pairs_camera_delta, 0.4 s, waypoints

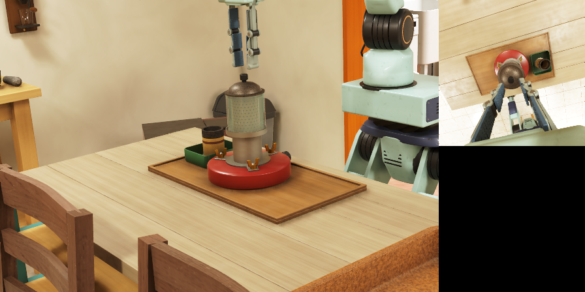R 57 -195 1543, 7 95 29, -60 -19 78, 40. Base. Camera 547, -7 -96 -29

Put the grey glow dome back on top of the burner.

position x=+49 y=-67 z=+23 rotation rx=+0.0 ry=+0.0 rz=+0.1 grip=+50 | base forward=+0 left=+0 turn_left=+0.0
